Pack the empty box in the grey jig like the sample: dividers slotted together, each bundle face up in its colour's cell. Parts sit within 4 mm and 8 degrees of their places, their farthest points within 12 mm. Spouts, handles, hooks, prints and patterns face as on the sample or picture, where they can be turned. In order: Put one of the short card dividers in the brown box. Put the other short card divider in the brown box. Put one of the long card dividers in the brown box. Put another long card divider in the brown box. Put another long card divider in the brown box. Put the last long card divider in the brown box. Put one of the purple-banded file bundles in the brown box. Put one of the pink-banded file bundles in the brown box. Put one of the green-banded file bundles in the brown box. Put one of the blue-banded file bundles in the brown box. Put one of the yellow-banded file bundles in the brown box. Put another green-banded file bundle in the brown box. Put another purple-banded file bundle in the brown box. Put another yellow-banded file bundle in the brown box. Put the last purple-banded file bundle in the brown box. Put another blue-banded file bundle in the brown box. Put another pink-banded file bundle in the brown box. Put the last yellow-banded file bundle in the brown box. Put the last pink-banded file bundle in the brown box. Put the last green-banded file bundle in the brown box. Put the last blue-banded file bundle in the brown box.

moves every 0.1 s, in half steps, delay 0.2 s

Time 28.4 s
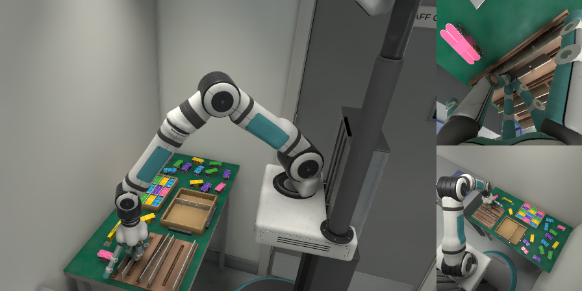C530 R440718441500600500596500471003t500492647i610464631m507507648r493507648l390464631e506578454

R511452509500506500500i498501501
R516458518500516500500i501500499l501500501
R521468527500524500500i501500499
R527480535500530500500i499500501l499499499
R532490541500534500500l499500499
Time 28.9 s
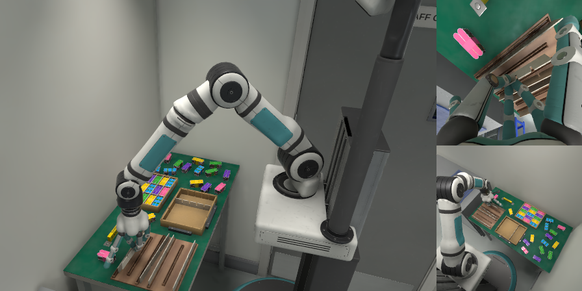C530 R442708443500600500594500466003t500492647i606466635m507508648r493508648l393465635e511571456

R535496544500536500500
R536498545500536500500
R538498547502536499500i500500499
R538498547502536499500i501500499
R538498547500536500500i500500499
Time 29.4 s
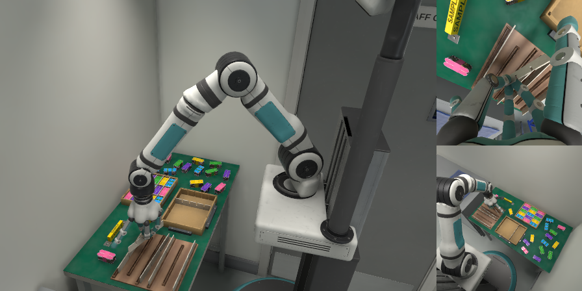C530 R449705452499600500581500441003t500492647i606466636m507508648r493508648l393466635e517565461

R538498547500538500500
R536498545500538500500
R536498545500536500500
R538498547500536500500
R538498547500536500500
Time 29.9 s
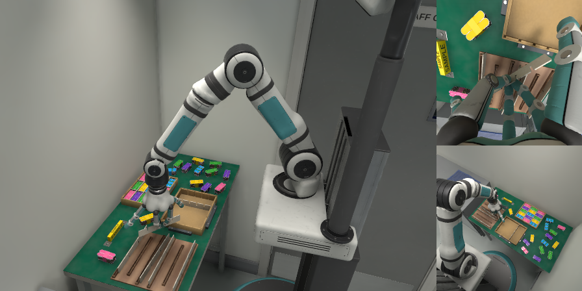C530 R459705466500600500552500415003t500492647i605466635m507508648r493508648l394466635e522562467

R538498547500536500500
R538498547500536500500
R538498547502536499500
R536498545502536499500
R536500545500536500500
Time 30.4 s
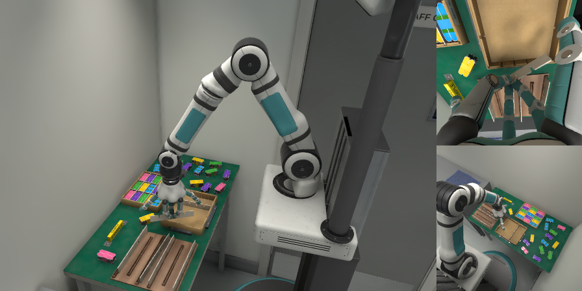C530 R469705479500600500520500402003t500492647i605466635m507508648r493508648l394466635e527559472

R536500545500536500500
R534504542500536500500
R530512538500532500500
R519518526502524499500
R510520512500518500500
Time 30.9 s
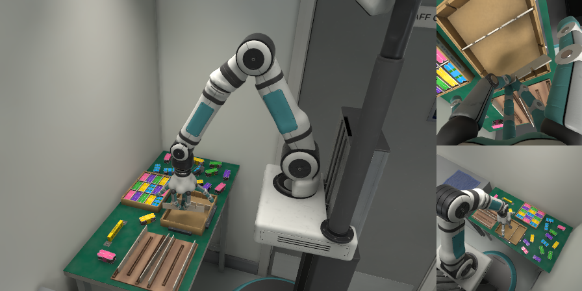C530 R478706491500600500486500401003t500492647i605466635m507508648r493508648l394466635e531557478

R505512503500510500500
R504504502
hold
hold
R501500502497500503500
